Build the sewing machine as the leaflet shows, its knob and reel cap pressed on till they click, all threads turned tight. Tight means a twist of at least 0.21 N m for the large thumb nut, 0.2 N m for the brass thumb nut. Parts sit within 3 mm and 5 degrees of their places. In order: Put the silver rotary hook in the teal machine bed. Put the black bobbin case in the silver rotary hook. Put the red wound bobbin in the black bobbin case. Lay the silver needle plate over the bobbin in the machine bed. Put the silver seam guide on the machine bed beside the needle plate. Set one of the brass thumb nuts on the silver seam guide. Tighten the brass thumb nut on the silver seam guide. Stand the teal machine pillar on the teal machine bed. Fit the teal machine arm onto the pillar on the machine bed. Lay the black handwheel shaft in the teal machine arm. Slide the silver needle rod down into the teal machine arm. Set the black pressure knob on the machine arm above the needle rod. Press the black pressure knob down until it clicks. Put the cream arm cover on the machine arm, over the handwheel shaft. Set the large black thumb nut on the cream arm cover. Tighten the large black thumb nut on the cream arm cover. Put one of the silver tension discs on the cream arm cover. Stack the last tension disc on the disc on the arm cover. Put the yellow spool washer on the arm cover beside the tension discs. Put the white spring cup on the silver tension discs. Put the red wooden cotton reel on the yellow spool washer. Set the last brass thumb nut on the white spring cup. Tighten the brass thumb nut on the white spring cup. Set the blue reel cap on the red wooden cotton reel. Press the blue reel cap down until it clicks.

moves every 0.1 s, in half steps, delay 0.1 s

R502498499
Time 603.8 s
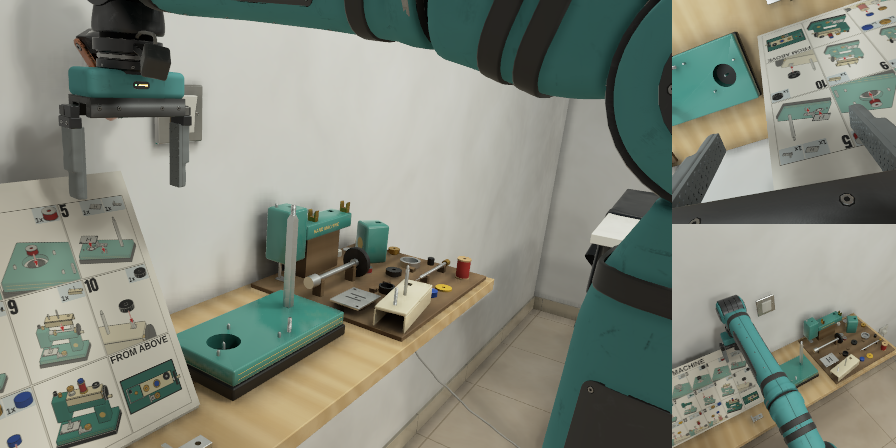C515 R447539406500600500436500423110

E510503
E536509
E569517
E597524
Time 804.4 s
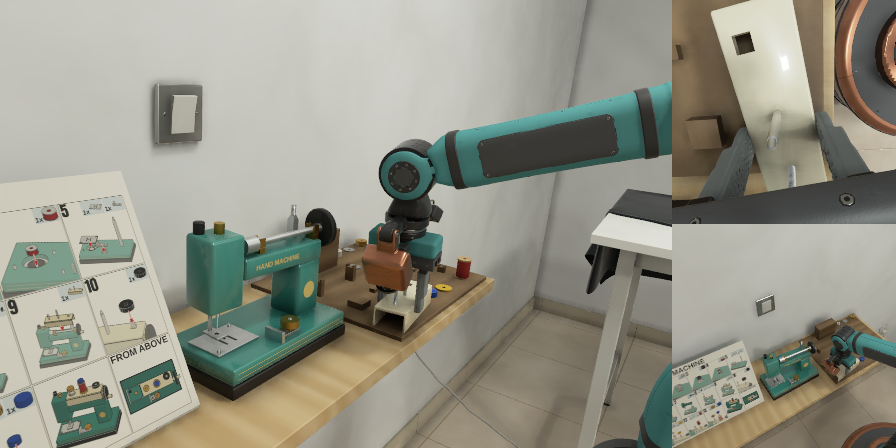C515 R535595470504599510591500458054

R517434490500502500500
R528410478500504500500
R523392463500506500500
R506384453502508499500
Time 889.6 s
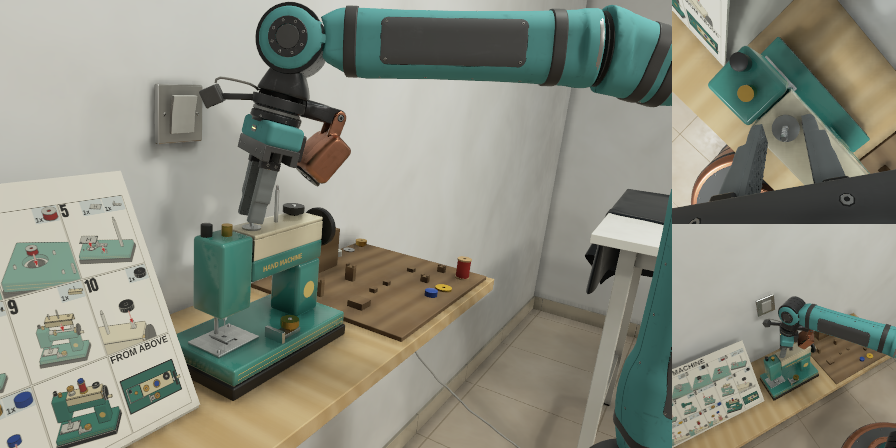C515 R476551433481598491456500590032

R585456477500494500506
R603482508500498500500
R599506552500502500500
R583524594500504500500
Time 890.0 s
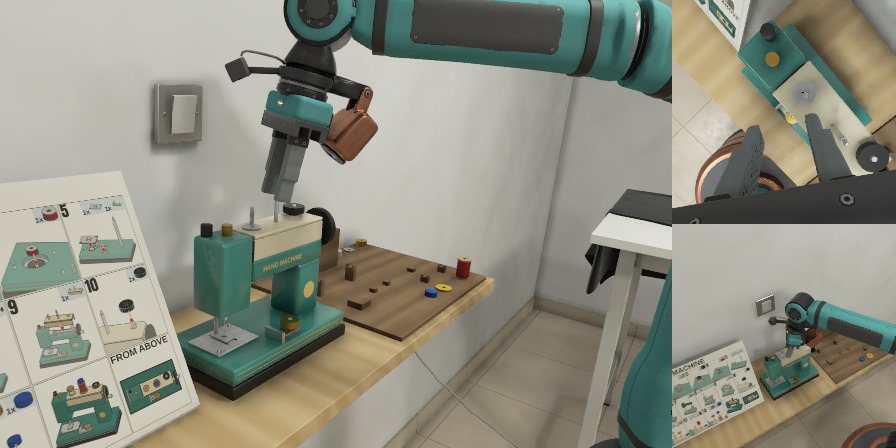C515 R487543431481598491455500589038

R567534616500504500500
R556534626499508502500
R548536630498514504500
R545536634499524506500
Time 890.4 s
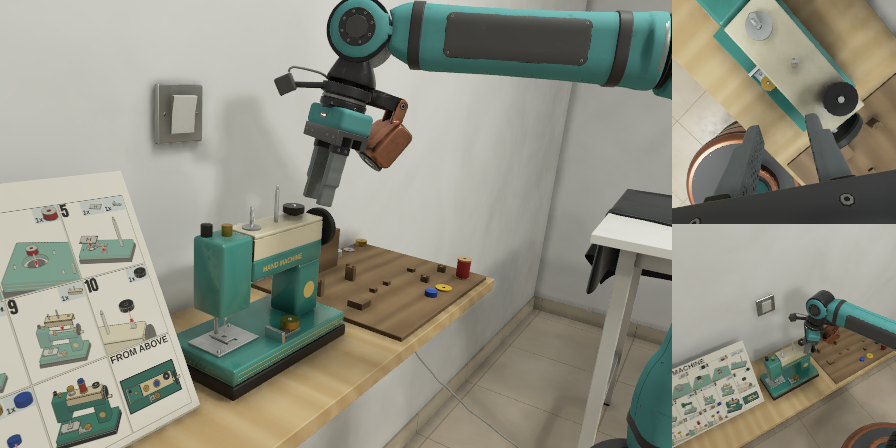C515 R500549450480598490458500591038

R542536635498532510500
R541536636497540512500
R540536636498542512500
R541536635498544512500
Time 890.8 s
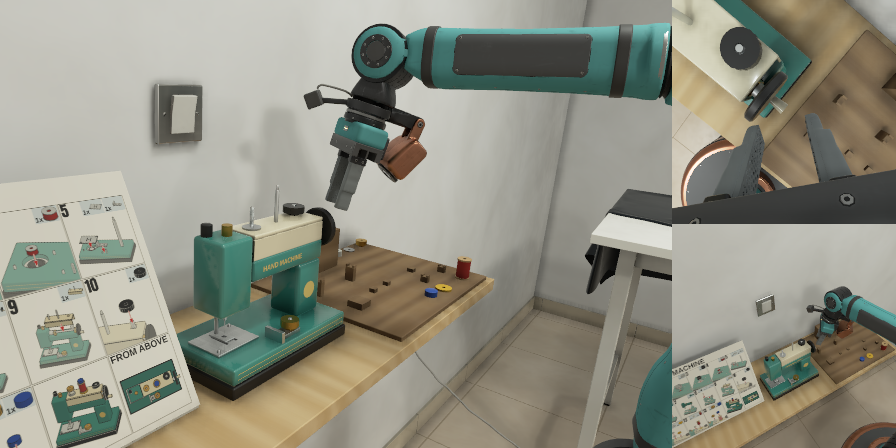C515 R505554469474596492471500596038

R542536637501544513500
R541536637502544514500
R541534637502544514500
R541536638501544514500
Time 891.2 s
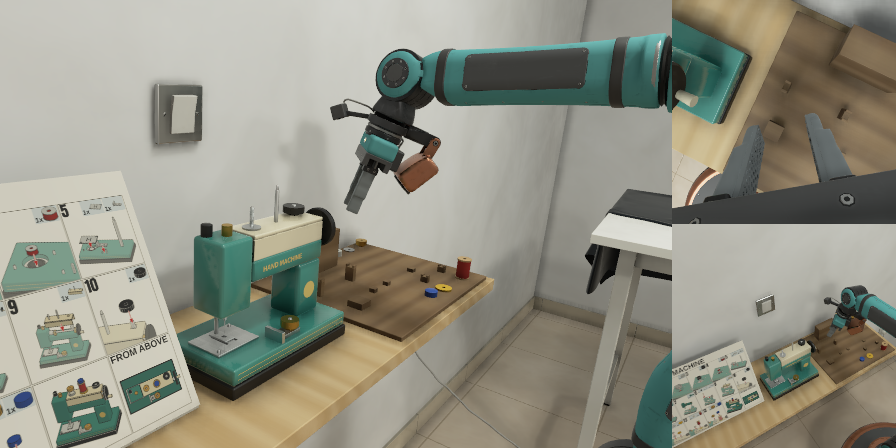C515 R512560491466594498495501600038

R539536640502544514500
R536540640503542514500
R530546639506538511500
R520550639506532511500
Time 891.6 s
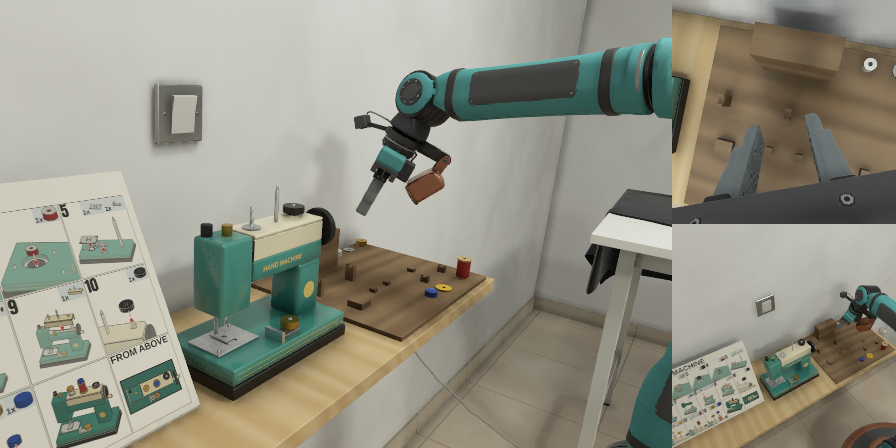C515 R519567516459591508521501598038

R508556636504526509500
R497564632504520507500
R487570626503516503500
R476572617503512501500
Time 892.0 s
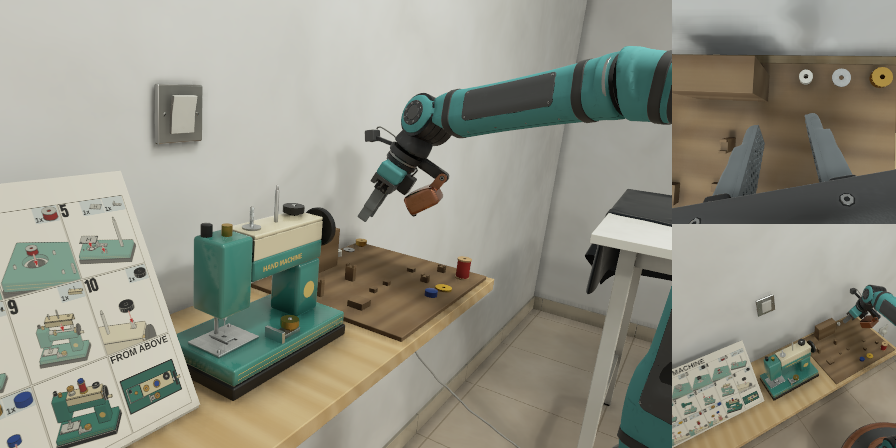C515 R520577538456588516535501594038

R471570603502510499500
R470560581
R476544557
R485524532501502502500
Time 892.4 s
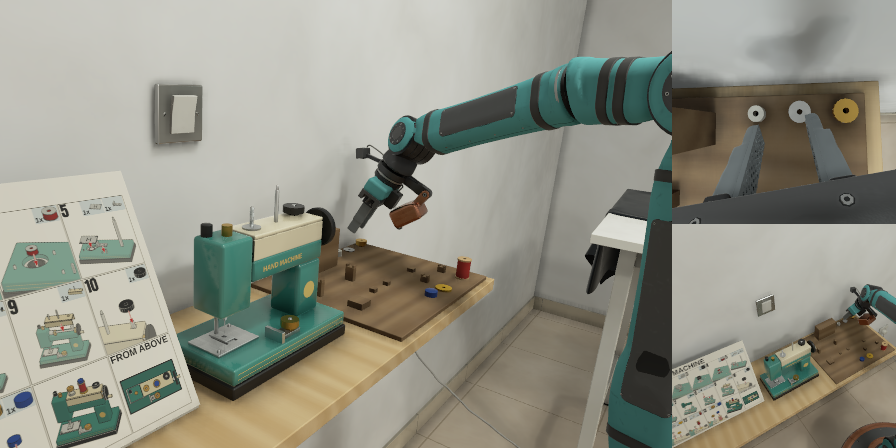C515 R516587553457588518539500592038

R494510516501502502500
hold
hold
hold
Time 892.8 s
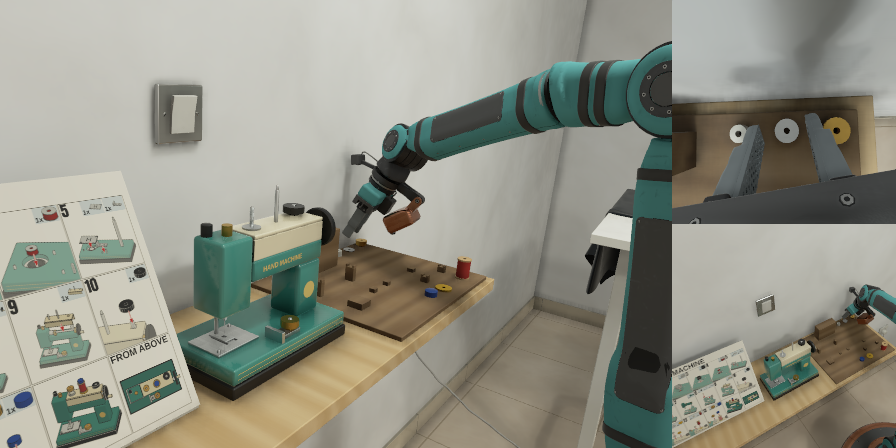C515 R514590558457588519540500592038

hold
hold
R498498496
R498498495
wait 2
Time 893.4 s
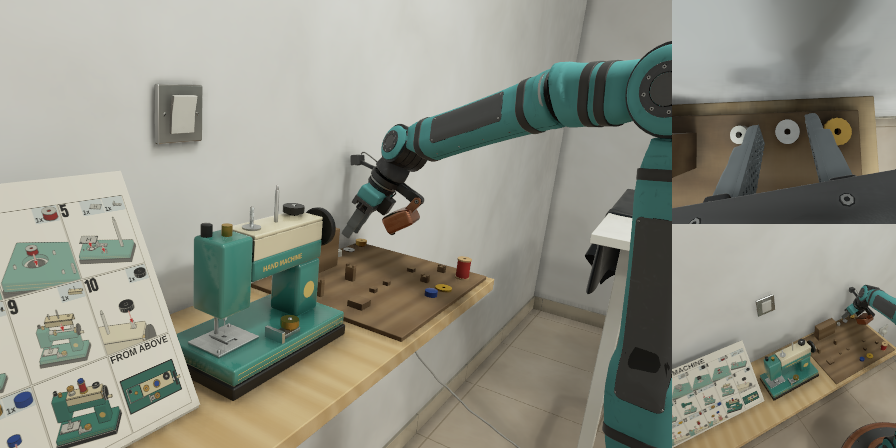C515 R514591557457588519540500592038

hold
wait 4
R502508499
R502520499
R501534497
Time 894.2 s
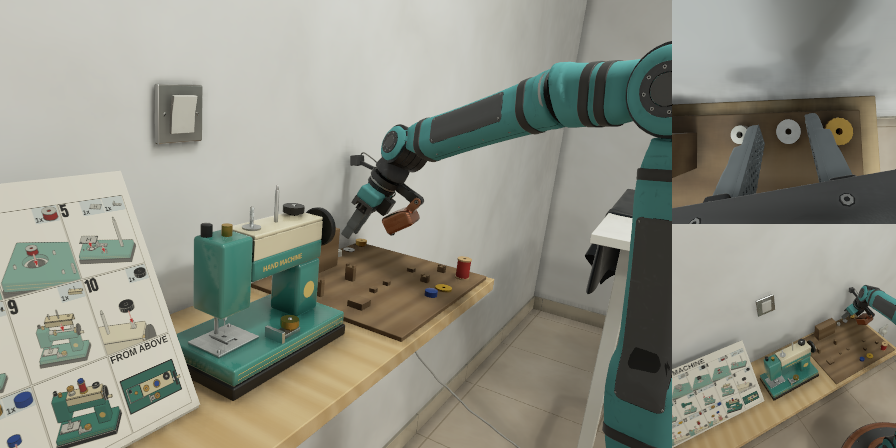C515 R514592557457588519540500592038

R501540497
R501536497
R501528497
R501516497
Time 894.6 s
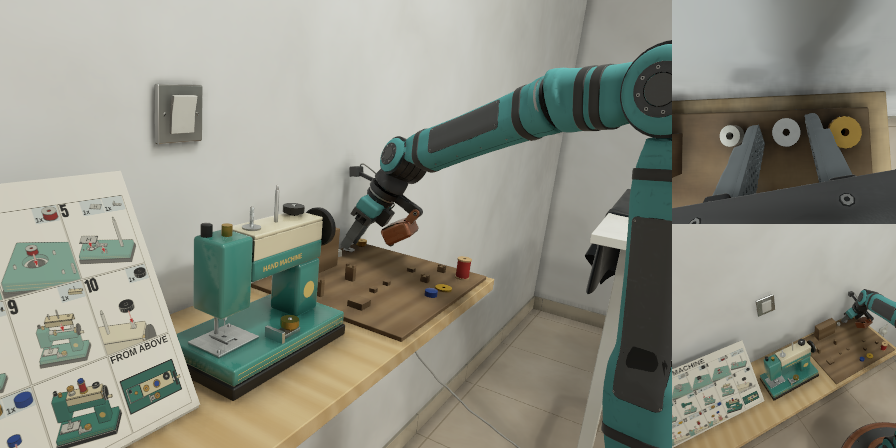C515 R514598557457588519540500592038

R501506497
hold
hold
hold
R500498500500500500478
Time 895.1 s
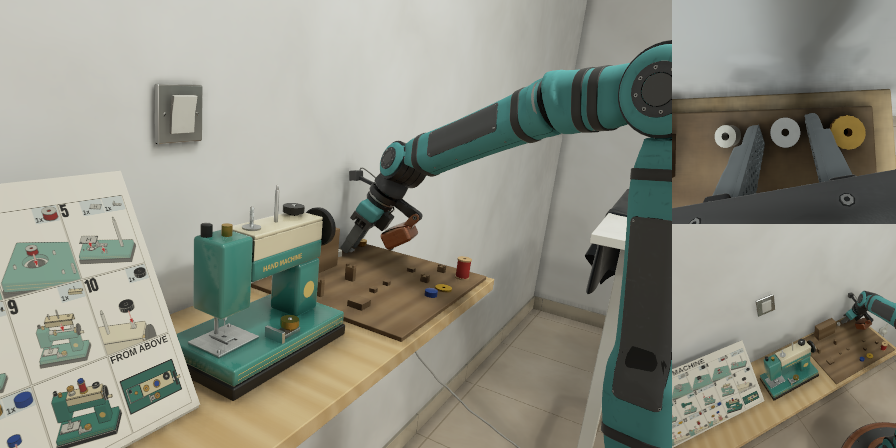C515 R514599557457588519540500592038

hold
hold
R501498497
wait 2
R501480497500500500490
R499460494500498500500
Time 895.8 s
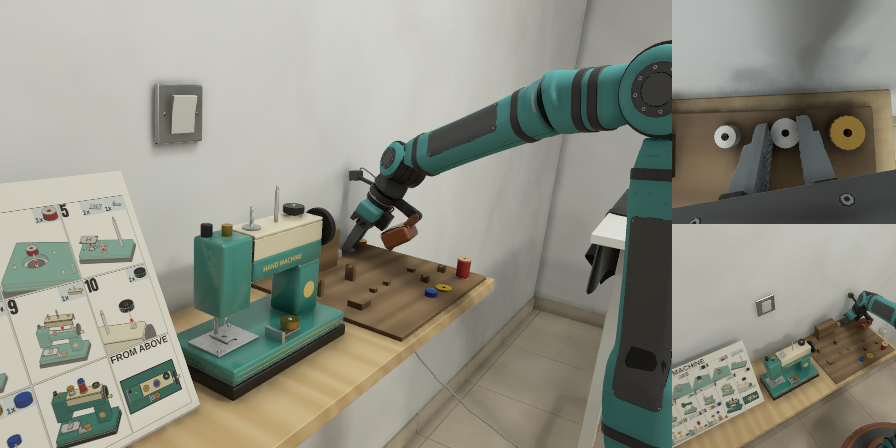C515 R514599557457588519540500592023

R494430481500490500500
R488410462500482500500
R478402433500472500500
R471402408500466500500
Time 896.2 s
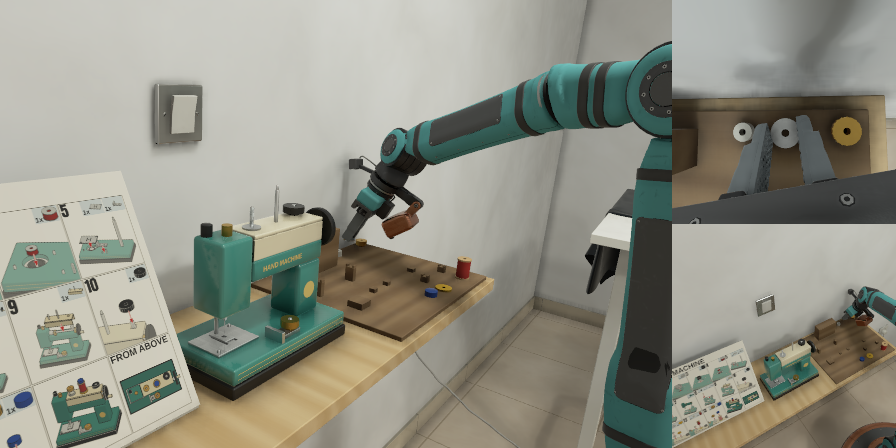C515 R512589554456588516535500594023

R465412387500462500500
R462422376500460500500
R459430370500464500500
R458434367500470500500
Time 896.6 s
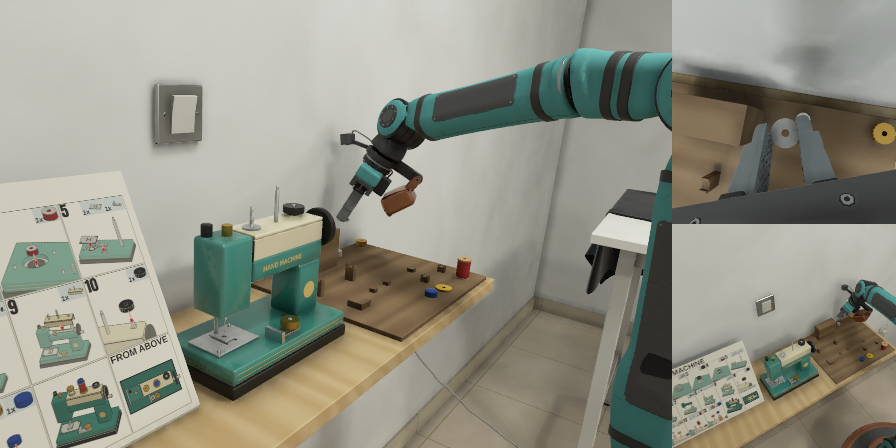C515 R507575536454588507515500599023

R460436368498474502500
R461438367498472502500
R460440366498462502500
R461440366498448500500
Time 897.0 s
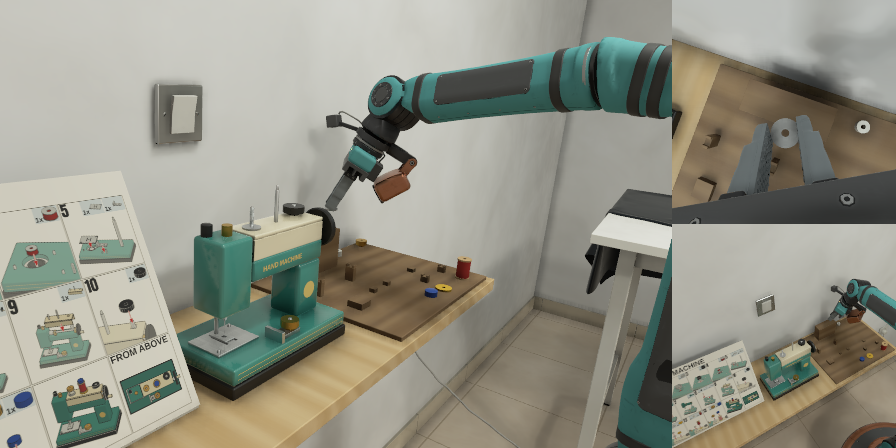C515 R500565515453588500499500600023

R462440366498434500500
R463442367500426500500
R465442366500420502500
R465442367497416501500
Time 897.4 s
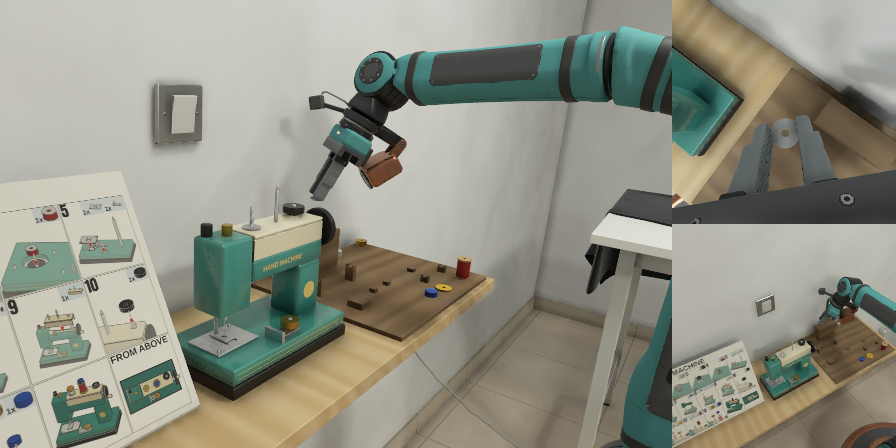C515 R494555493456589484464499593023

R466442366497416501500
R467442368498416499500
R468442366499418502500
R466446366499424501500
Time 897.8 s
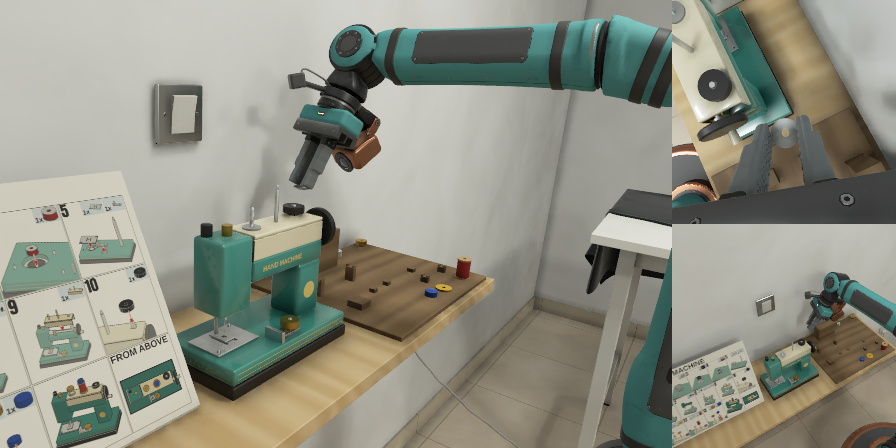C515 R489547475467589468430500571023

R463452365497444500500
R461460366497466499500
R461470367
R462482374
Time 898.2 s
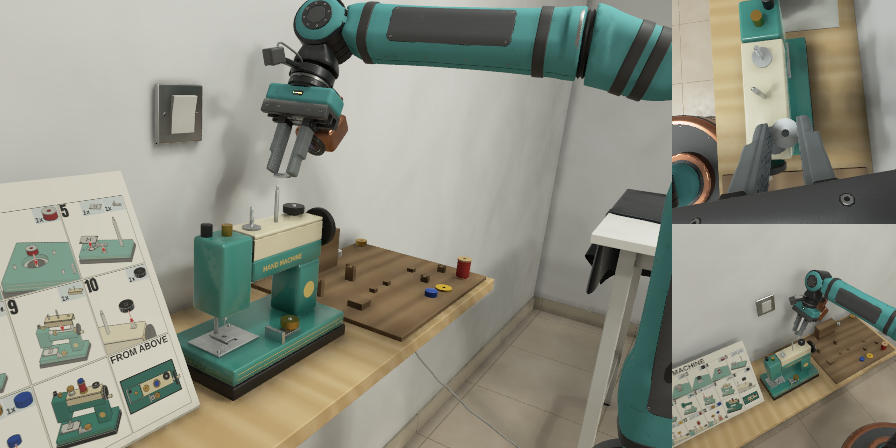C515 R482539451480589458409500542023

R468492396
R476500423
R486502454
hold
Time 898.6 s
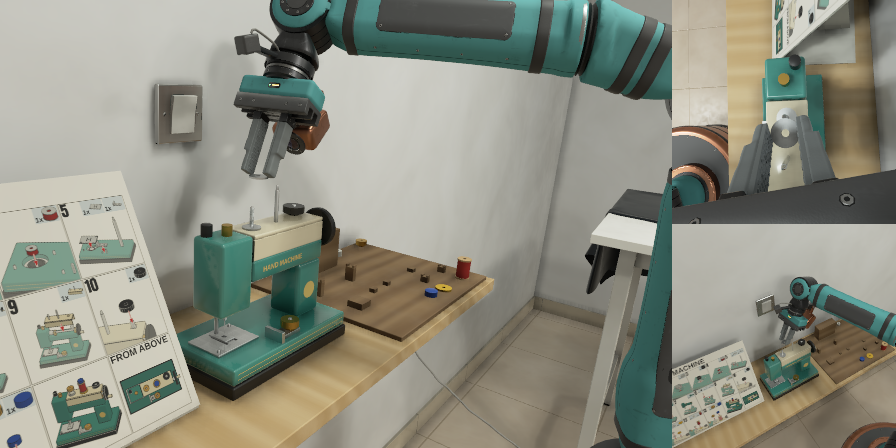C515 R477537435481589457409500541023

hold
hold
hold
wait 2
R504496500
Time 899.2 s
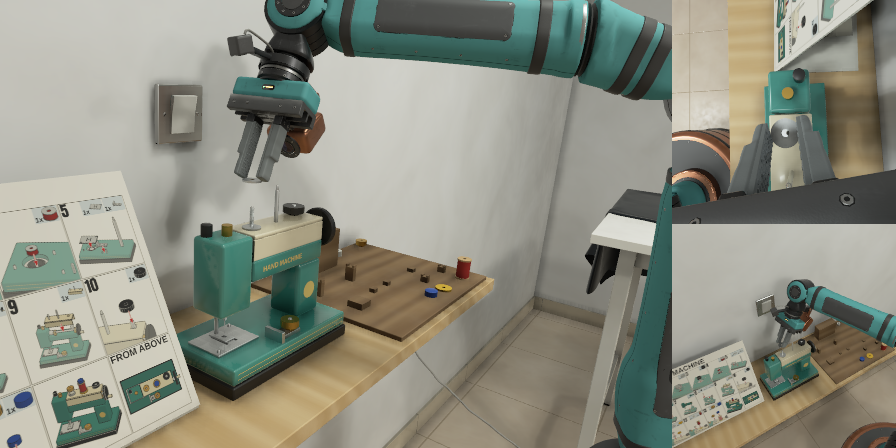C515 R476538433481588457409500541023

R505496502
hold
hold
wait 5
R503512501
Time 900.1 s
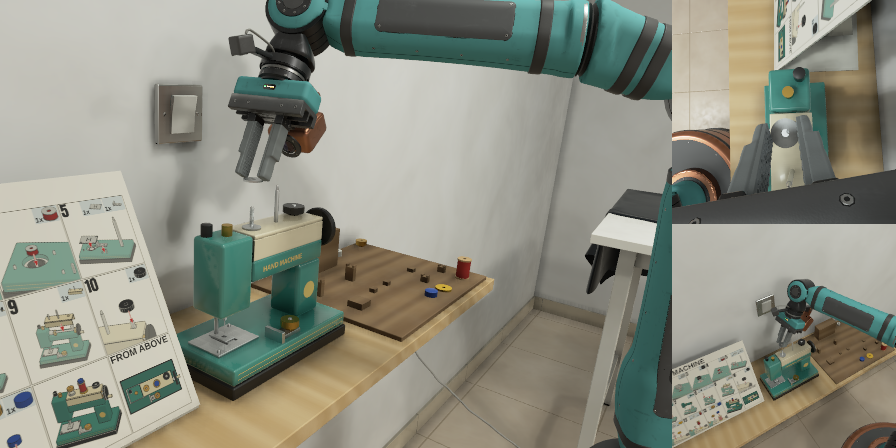C515 R476538433481588457409500541023

R503524501
R503538501
R504540500
R504536500
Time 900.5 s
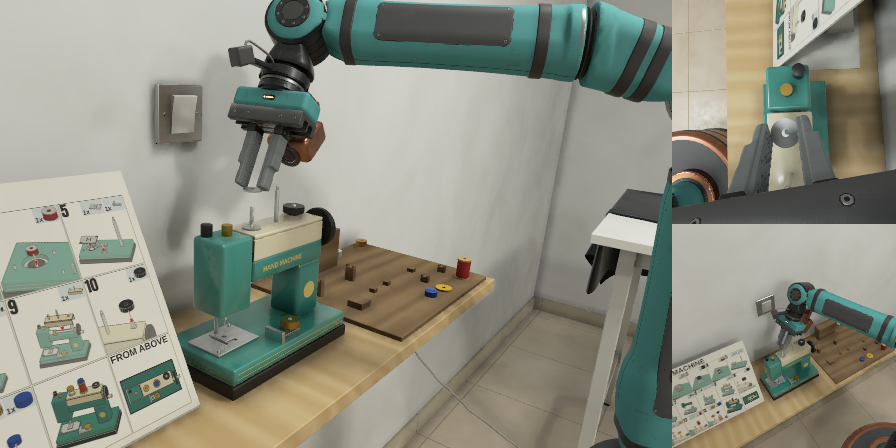C515 R476542433481588457409500541023

R504528500
R502524499
R502520499
R502526499
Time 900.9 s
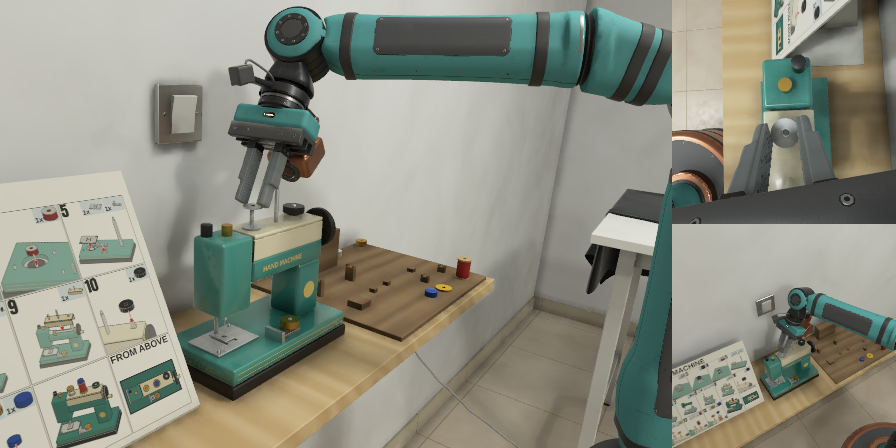C515 R477547433481588457409500541023

R503530501
R503530501
R503522501
R503514501
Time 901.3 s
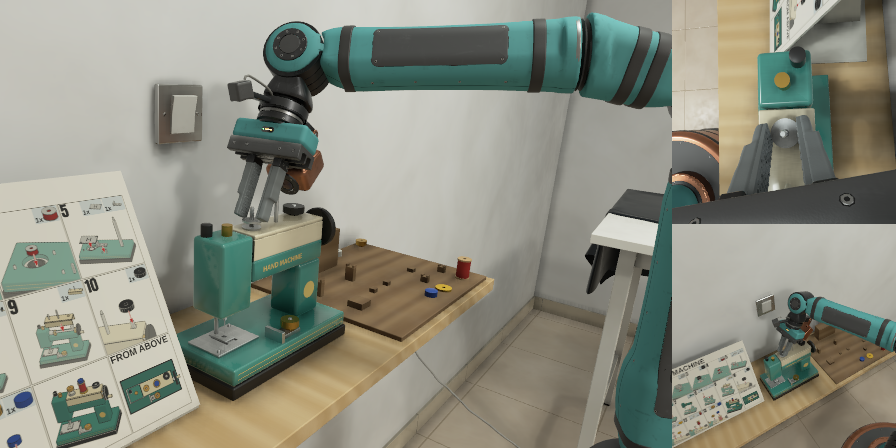C515 R476553433481588457409500541023

hold
hold
hold
R502498499500500500510
R502498499500500500509
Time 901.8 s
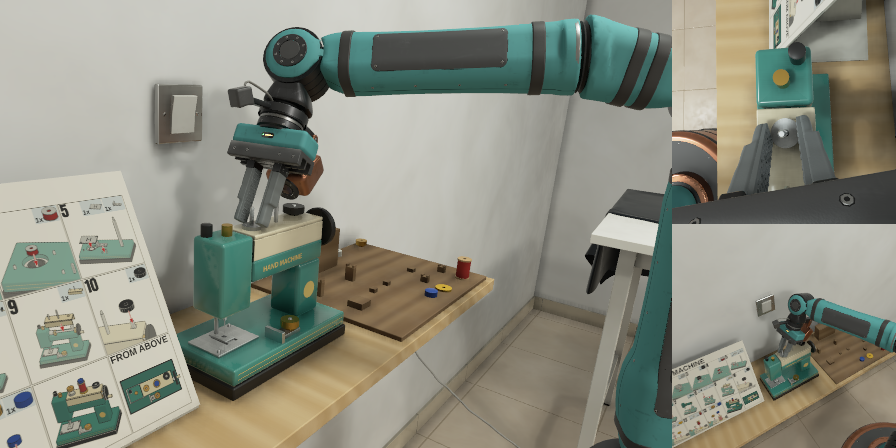C515 R476554433481588457409500541023

hold
R504498498
hold
hold
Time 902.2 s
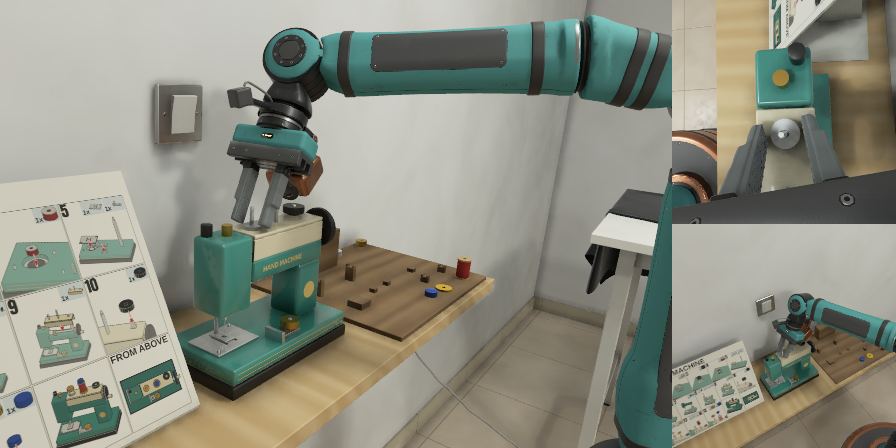C515 R476554433481588457409500541032

hold
R503480501
R504462500
R509440496
R523434492502498499500
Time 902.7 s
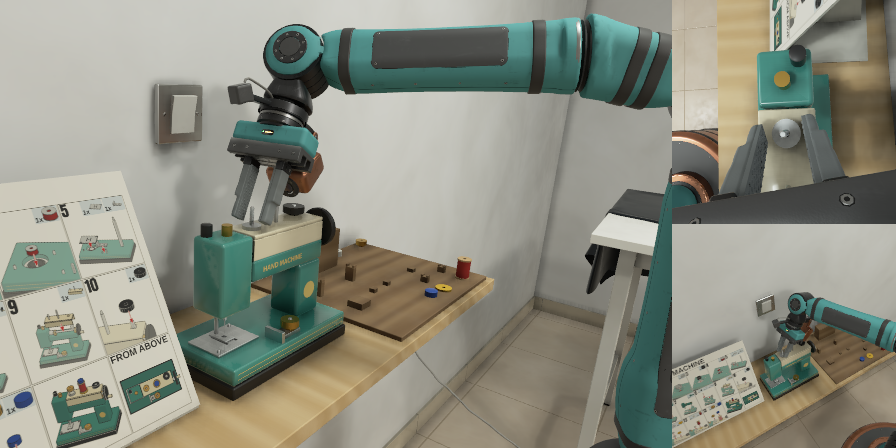C515 R476552433481588457409500541032

R557450494504496498500
R592478505508492499512
R616510530512490497500
R622532557515486494500
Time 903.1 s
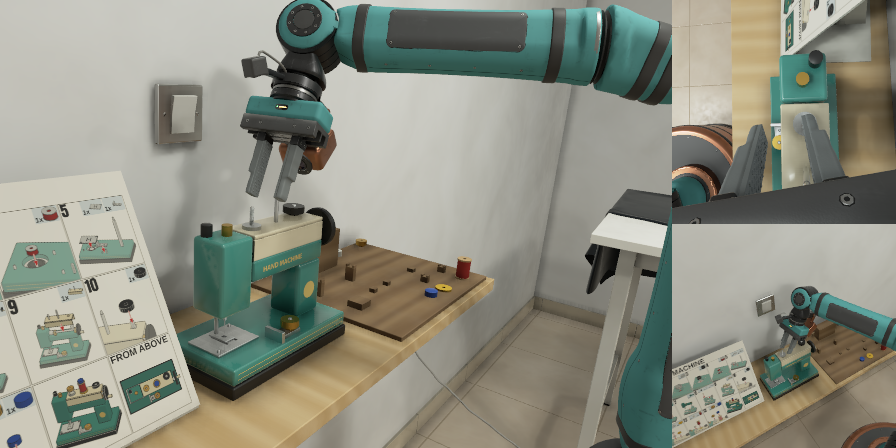C515 R486544433482589459408500539044

R619546579517484493500
R615552591519484493500
R612554593519484493500
R612554595519484494500
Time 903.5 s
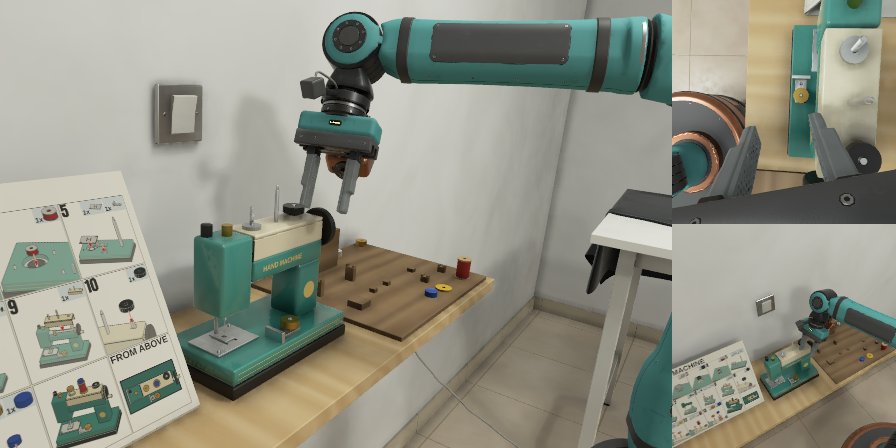C515 R505551445488593466405499531044

R609554596519484494500
R611554597519484494500
R610554597519484495500
R610556597519484495500
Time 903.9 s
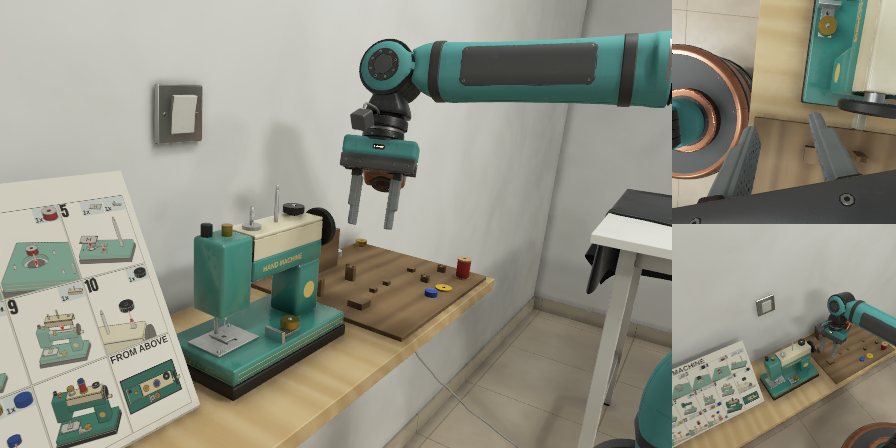C515 R520559458493596473403499523044

R609556597522482495500
R608556597522482496500
R606556598522484496500
R601560601520484497500
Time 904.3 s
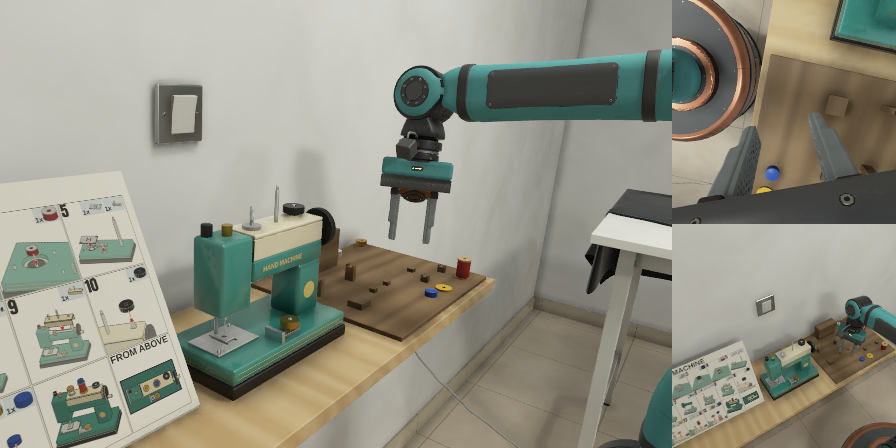C515 R540570476497599484401499513044

R593566604520484498500
R583570609520484498500
R568574607518486499500
R555574601516488497500
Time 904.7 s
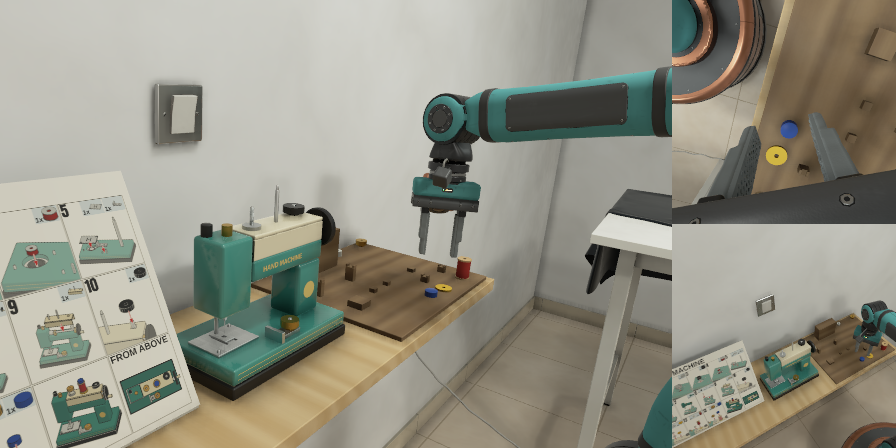C515 R554580493499600494400499504044

R537564585
R523550564
R512530538504498500500
R506514518
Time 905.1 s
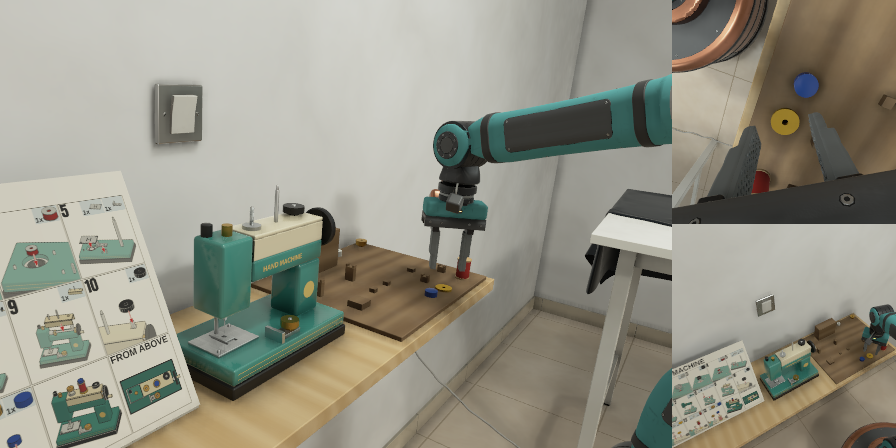C515 R560591506500600499400500500044

hold
hold
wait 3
R500498498
R498498498
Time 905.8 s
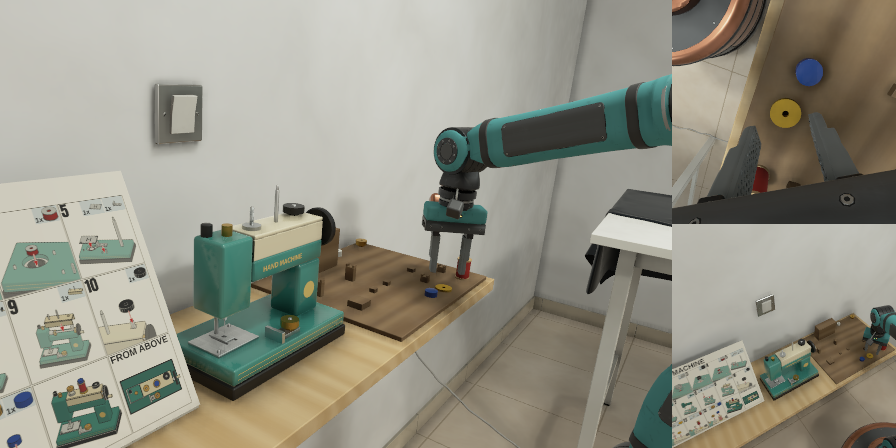C515 R560592507500600500400500499044

hold
hold
hold
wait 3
R502510498500502500500
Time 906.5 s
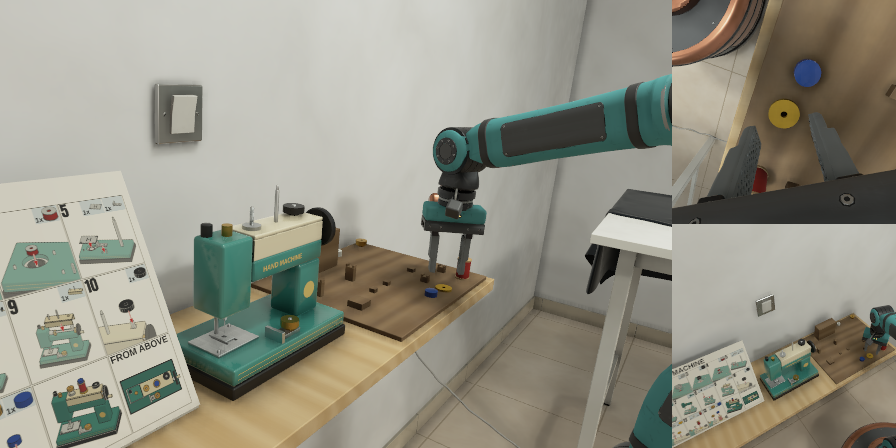C515 R560592507500600500400500499044

R502522498
R500534498500504500500
R500540500
R500536500
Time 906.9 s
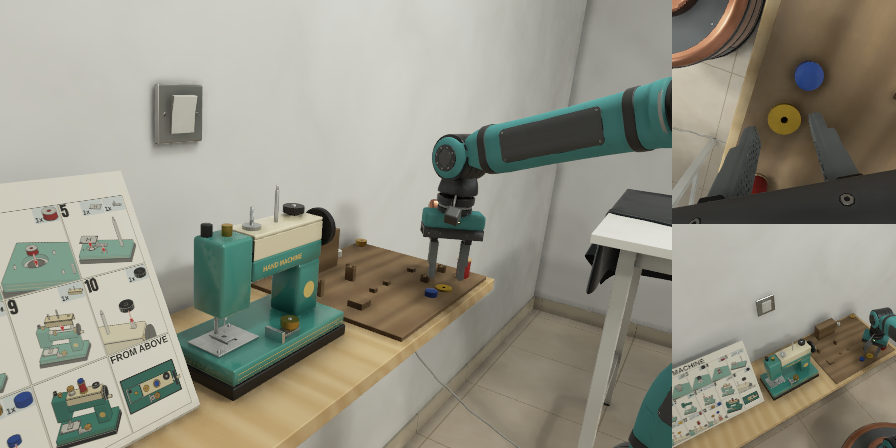C515 R560597507500600500400500501044

R502528500
R502516498
hold
hold
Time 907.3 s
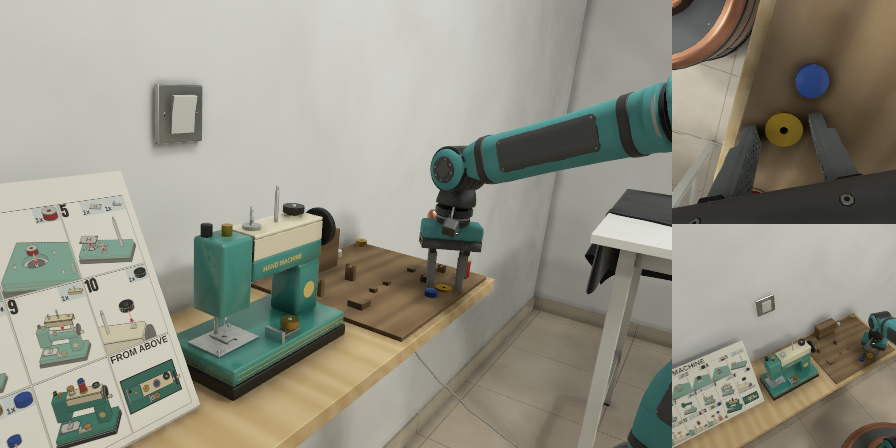C515 R560600507500600500400500501044

hold
hold
R502498498500500500477
hold
hold
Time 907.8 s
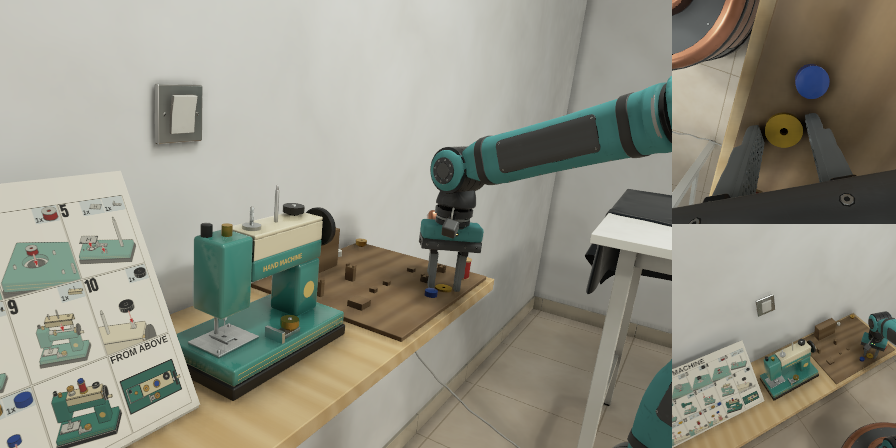C515 R560601507500600500400500501030

R500498500
hold
hold
R500482498
R496464494
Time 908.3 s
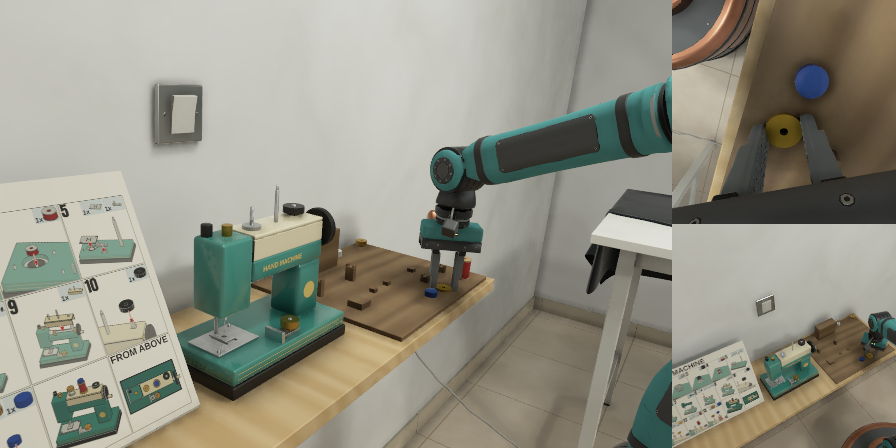C515 R560601507500600500400500501030

R480440480502496500500
R460424465502490500500
R439414447500480500500
R424412434498470500500
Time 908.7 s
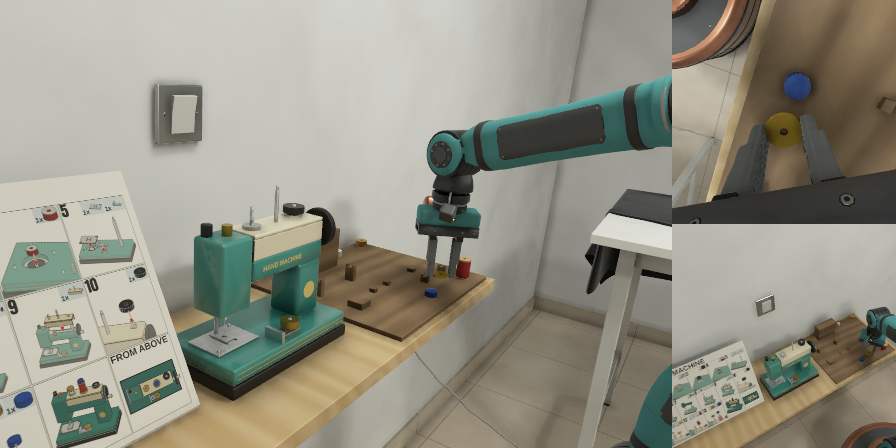C515 R556591504500600501400500498030

R414414425498464500500
R410418421498462502500
R408420419500462502500
R407420420500462502500
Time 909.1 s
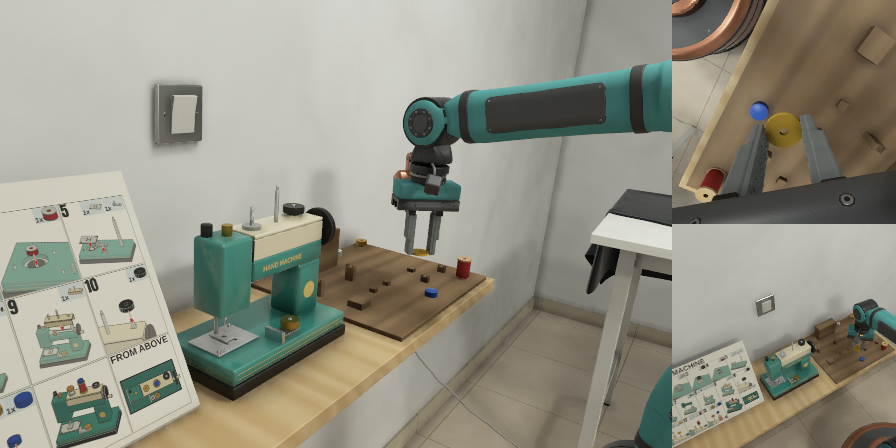C515 R542577493500600501402501479030

R406420420498460501500
R407420420498460501500
R406420419497460501500
R407420419498462499500
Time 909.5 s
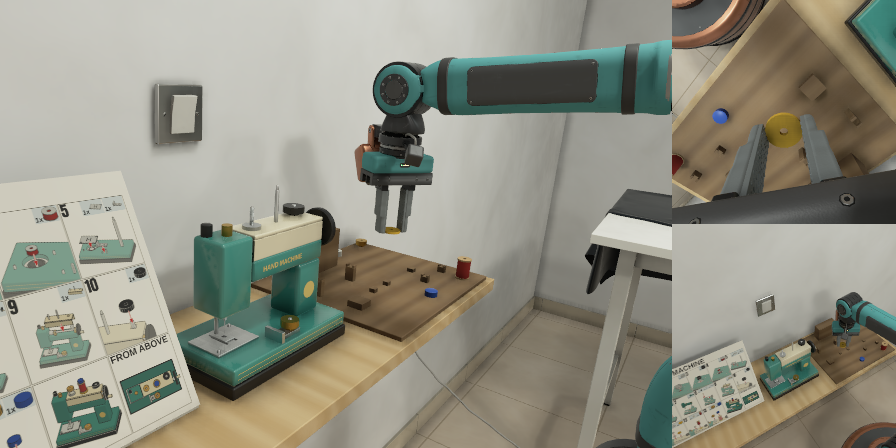C515 R525563478500600501410500456030

R406420420498462499500
R407420420499462502500
R406420421499460502500
R407420421499460502500
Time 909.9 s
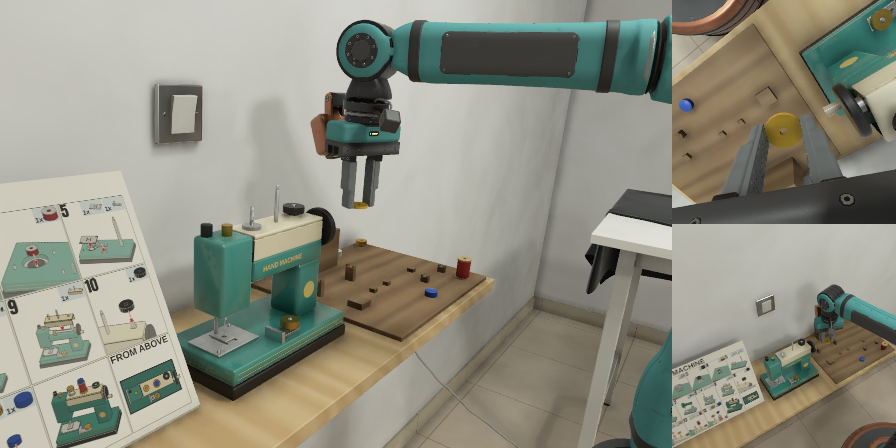C515 R511552467500600501420501440030

R406422419497460500500
R408424420497462500500
R410428423499466501500
R416436427500474500500
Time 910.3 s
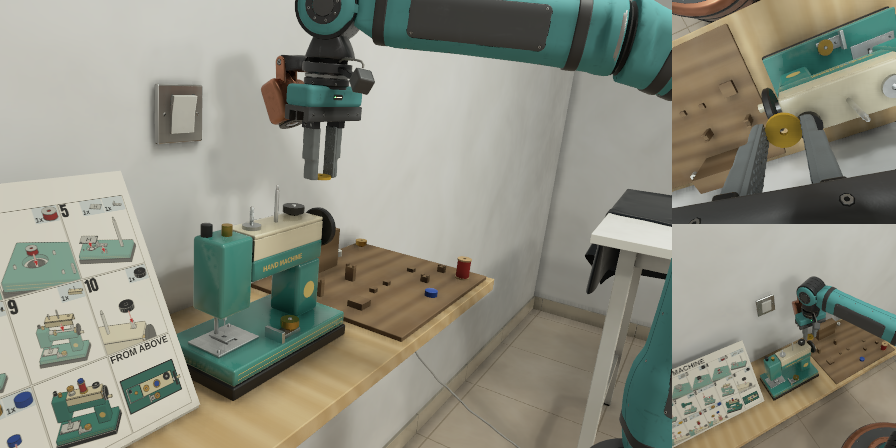C515 R496539454500600500435500424030

R431452440500482500500
R448472454
R470486475
R486494487
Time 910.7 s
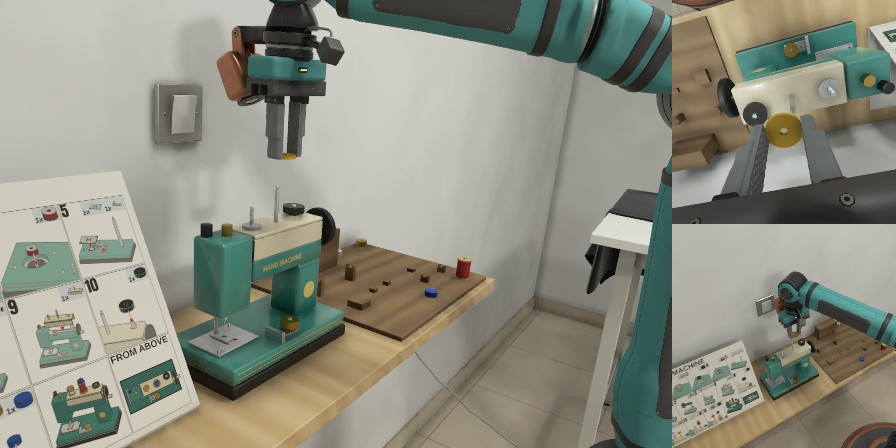C515 R485532445500600501443501418030

hold
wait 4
R506496501
R507496503
hold
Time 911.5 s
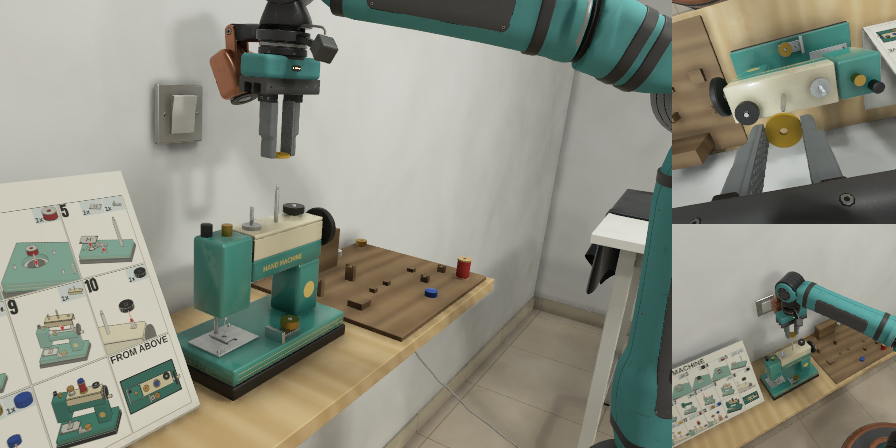C515 R483532444500600500444500417030

hold
R503498501
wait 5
R503510501
R503524501
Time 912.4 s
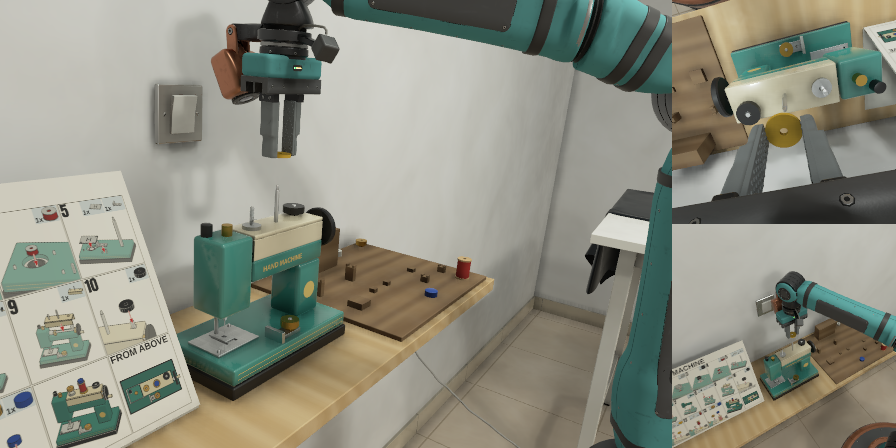C515 R484532444500600500444500417030

R503538501
R503544501
R503540501
R503534501
